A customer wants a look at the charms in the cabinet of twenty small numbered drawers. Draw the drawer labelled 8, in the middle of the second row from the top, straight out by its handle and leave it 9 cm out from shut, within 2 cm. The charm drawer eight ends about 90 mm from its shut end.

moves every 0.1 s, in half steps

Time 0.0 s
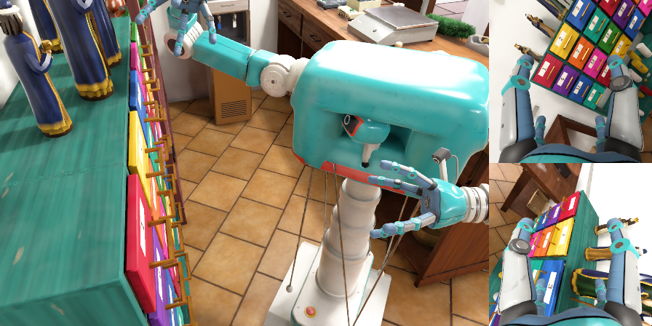C540 R464557418481549415404474506126t500427623i572500623m500572623r428500623e452588499 L557609351401506514515520597126t500573623i573500623m500427623r427500623e669646336

R500498500t500501500i499500500m500499500r501500500 L500498500
R505504494502500496500t500509500i491500500m500491500r509500500
R510512483505500488500t500512500i488500500m500488500r512500500
R518524466510500479500t500511500i489500500m500489500r511500500
R525534452513498471500t500508499i490500499m500490499r510500499
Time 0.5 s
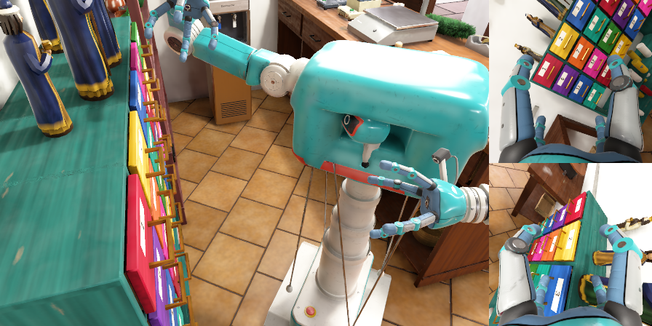C540 R467561412488556418401485505107t500440623i560500624m500560624r440500624e453585498 L556609351401506514515520597126t500573623i573500623m500427623r427500623e669646336

R528542446513498467500t500506500i490500500m500490500r510500500
R530546447511496467500t500505500i489500500m500489500r511500500
R530550447510496465500t500506500i488500500m500488500r512500500
R529554449508496465500t500507500i489500500m500489500r511500500
R529558453506496464500t500508500i489500500m500489500r511500500
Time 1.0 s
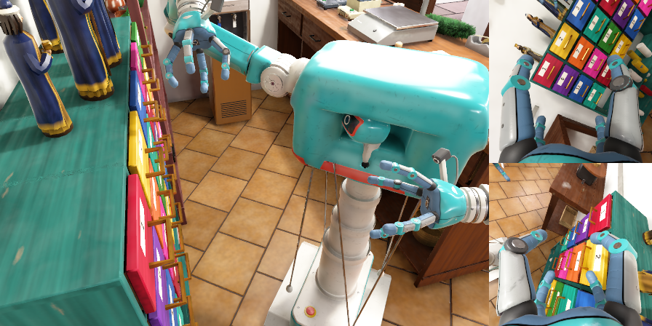C540 R475576398510564424401517501082t500449623i545500623m500545623r455500623e454579497 L557609351401506514515520597126t500573623i573500623m500427623r427500623e669646336

R527560456504496464500t500508500i488500500m500488500r512500500
R522562462502496464500t500508500i488500500m500488500r512500500
R519566470500498464500t500508500i488500500m500488500r512500500
R512572477496500463500t500511500i494500500m500494500r506500500
R507574487494502463500t500512500i494500500m500494500r506500500
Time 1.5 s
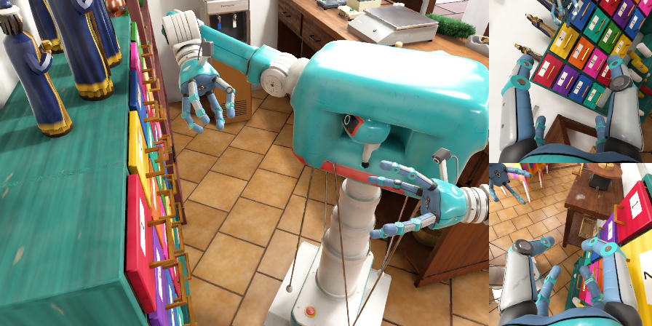C540 R481594389533556424413550499055t500462623i531500623m500531623r469500623e453582497 L557610351401506514515520597126t500573623i573500623m500427623r427500623e669646336

R500568498491504467500t500512500i496500500m500496500r504500500
R495558506490506475500t500504499i491500498m500491498r509500498e497566526
R493546509492506481500t500514495i476500490m500476490r524500490
R493532511493504487500t500505499i493500498m500493498r507500498
R495518508495502493500t500514495i485500493m500485493r515500493 L502498502
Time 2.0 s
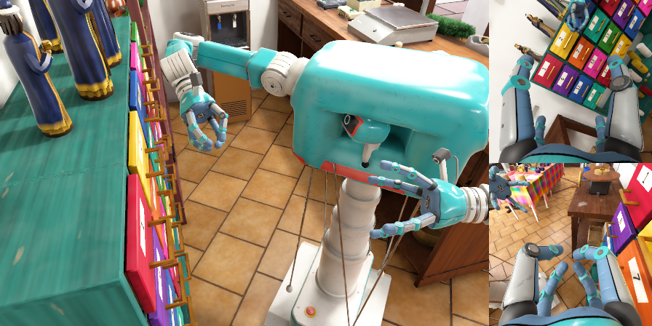C540 R480607390539543419425566498024t500477621i515500619m500515619r485500619e453599503 L556609351401506514515520597126t500573623i573500623m500427623r427500623e669646336

R498506504498502498500t500496503i513500505m500513505r487500505
Rm500512504r488500504
Rt500493503
hold
hold
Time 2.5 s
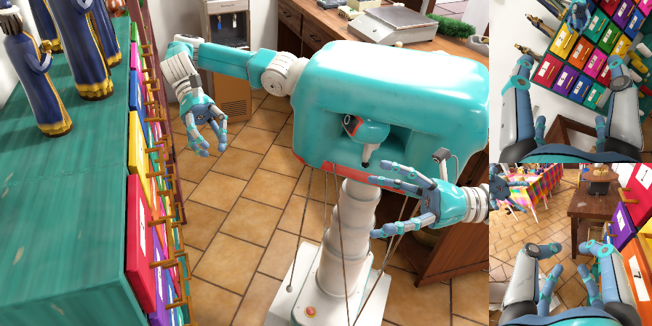C540 R480608391539542418425566499039t500474623i526500623m500526623r474500623e453600504 L557609351401506514515520597126t500573623i573500623m500427623r427500623e669646336

Ri501500500
R500496502
hold
R500496500
hold
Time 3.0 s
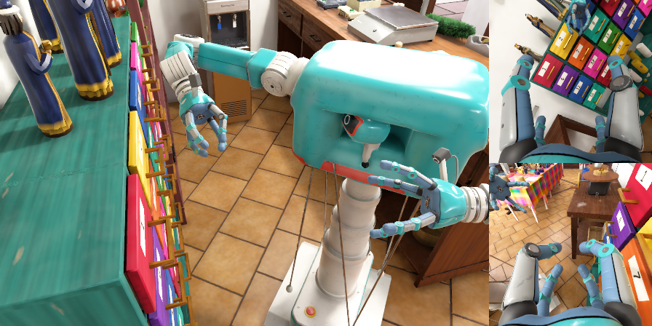C540 R480607391539542418425566499039t500474623i527500623m500526623r474500623e453600504 L557609351401506514515520597126t500573623i573500623m500427623r427500623e669646336

hold
hold
L500494500
L500490500
R500500502e502494502 L500486500e502488502
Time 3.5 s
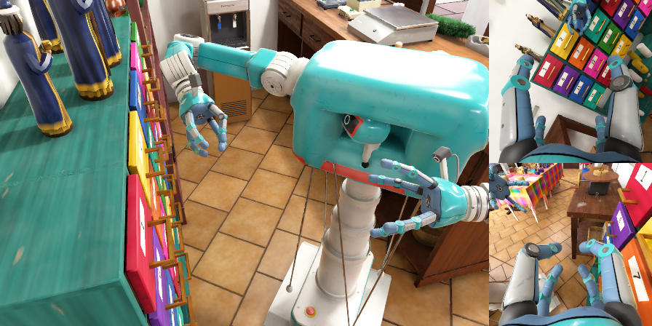C540 R480608390539542418425566499039t500474623i527500623m500526623r474500623e453600504 L557608351401506514515520597126t500573623i573500623m500427623r427500623e669645336

Re502488504 L502484502e504482504
Re502484504 L502480502e504480504
Re502484502 L502476502e502478502
Re502482502 L500472500e500474502
Re502480504 L500470500e500472502
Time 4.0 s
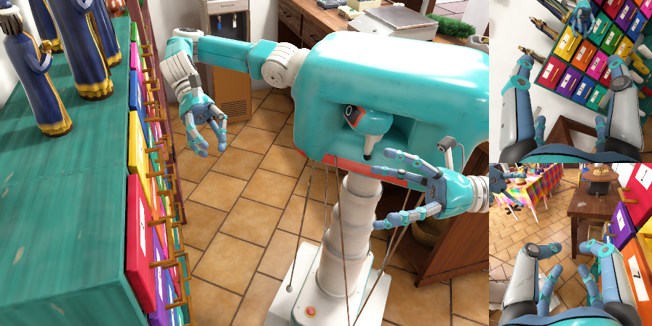C540 R480608391539542418425566498039t500474623i527500623m500526623r474500623e453596505 L557602351401506514515520597126t500573623i573500623m500427623r427500623e670639336

Re502476504 L500466502e502468502
R500500500e502474502 L500462502e502464502
Re502474502 L500460500e502462502
R500500502e502472502 L502460500e502460502
Re502472502 L502458502e502458500
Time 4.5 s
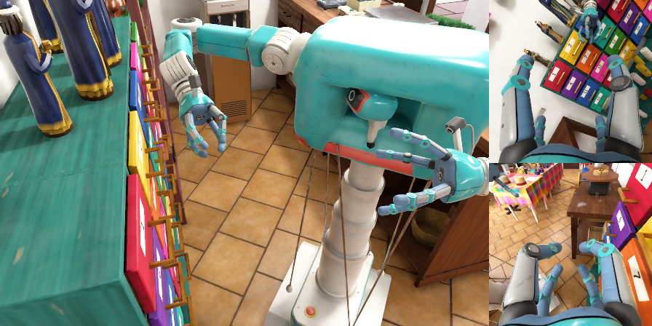C540 R480608391539542418425566498039t500474623i527500623m500526623r474500623e454589506 L557592351401506514515520597126t500573623i573500623m500427623r427500623e670629336

R500498502e502474502 L500454502e500458500
R498498502e500474500 L500452500e500456500
Re500476500 L500452500e500456500
Re500478500 L502454502e500456500
Re500480500 L502454502e500458500
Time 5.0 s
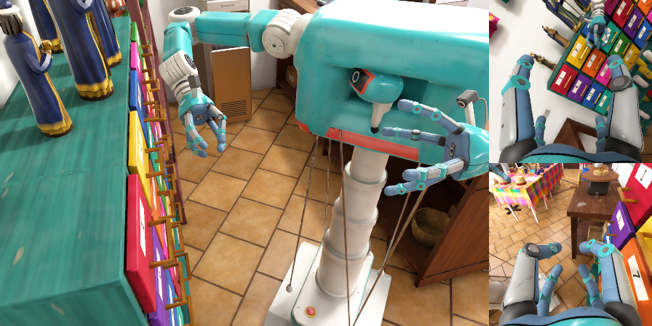C540 R480608391539542418425566498039t500474623i527500623m500526623r474500623e454582506 L557580351401506514515520597126t500573623i573500623m500427623r427500623e670617336

Re502482498 L500454502e498458500
R498498502e502482498 L500454500e500458500
Re502484498 L500456500e500458500
Re502486498 L502458500e502460500
Re504486498 L502458502e500462500
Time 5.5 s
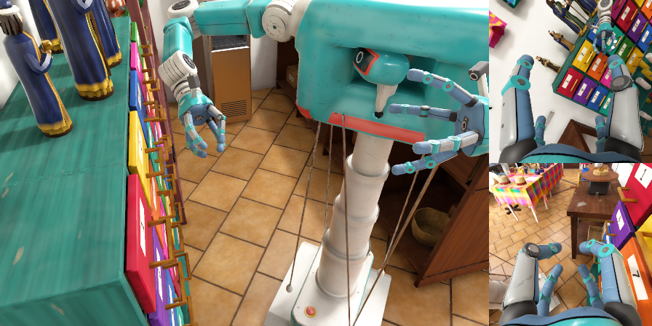C540 R480608391539542418425566498039t500474623i527500623m500526623r474500623e455578506 L557568351401506514515520597126t500573623i573500623m500427623r427500623e670605336

Re504488498 L500462502e500464502
Re506488499 L500464502e502464504
Re506488499 L500468500e505466507
Re506490499 L502472500e504470504
Re504494498 L502476502e502478502
